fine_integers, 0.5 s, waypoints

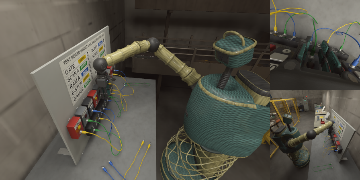R 808 17 248, -5 0 -100, 2 100 0, 34. Base. Camera 539 746 831, 6 -81 -58, -100 -10 2
80809,1735,24769,-382,-30955,5,3410,0,0,0

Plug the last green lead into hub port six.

79576,-87,26426,-373,-30955,-3,3405,1,8,0
